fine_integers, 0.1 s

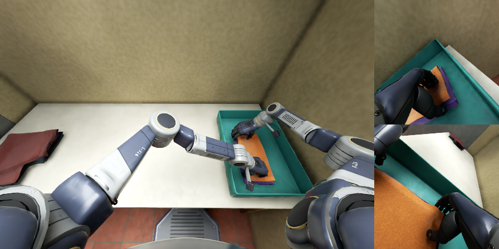R 512 -326 46, 0 -8 -100, -1 100 -8, 58, tips 15 10 124, 21 83 125, 4 83 125, -13 83 121, -28 85 109. L 300 -324 48, 0 -9 -100, 0 100 -9, 58, tips 15 -10 124, 21 -83 125, 4 -82 125, -13 -83 122, -28 -85 109. Base. Head 0 52. Camera 110 -3 694, 62 0 -79, 0 -100 0
51189,-32643,4612,-91,31389,-1184,5832,1482,992,12401,2117,8337,12515,370,8310,12499,-1264,8274,12136,-2777,8515,10933,29988,-32368,4784,-54,31346,-1346,5801,1504,-966,12427,2112,-8307,12496,400,-8226,12509,-1256,-8323,12202,-2766,-8491,10910,0,0,0,15,9022

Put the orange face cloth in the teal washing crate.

51197,-32402,4591,-93,31411,-843,5742,1490,1025,12404,2115,8325,12513,377,8330,12531,-1267,8342,12123,-2764,8589,10914,29952,-32167,4783,-49,31367,-1057,5827,1509,-989,12431,2121,-8348,12489,389,-8296,12498,-1250,-8369,12204,-2750,-8528,10891,3,-13,-1,13,9022
